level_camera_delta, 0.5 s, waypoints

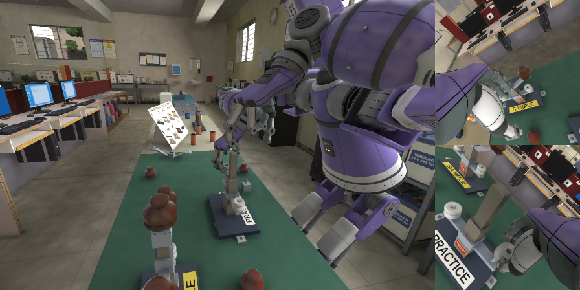R 39 312 637, 0 100 0, -85 0 -53, 27, tips 15 25 124, 24 66 125, 6 67 125, -10 42 56. L 69 124 375, 0 100 0, 89 0 46, 66, tips 15 -6 124, 24 -87 125, 6 -88 125, -10 -40 66. Base. Camera 456, 1 34 94, 100 -2 0

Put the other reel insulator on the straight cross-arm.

R500510496500502500485t501516496i499492498m500493498r500500500 L501500500500501500500t500500500i500501500m500500500r500500501 B500500500
